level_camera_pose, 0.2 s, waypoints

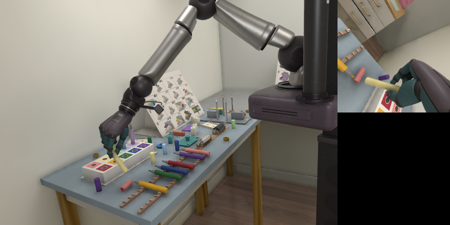R -216 312 778, -30 94 13, -52 -5 -86, 4, tips 15 34 124, 16 61 125, 6 45 63, -10 43 56, -22 42 51. Base. Camera 420, -3 25 97, 99 11 0
R446578445470594513448495414004t500500500i500500500m500500500r500500500l500500500 B500500500

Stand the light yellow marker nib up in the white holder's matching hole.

R442575453454586523449496414000t501512496i501490496m500499501r500499500
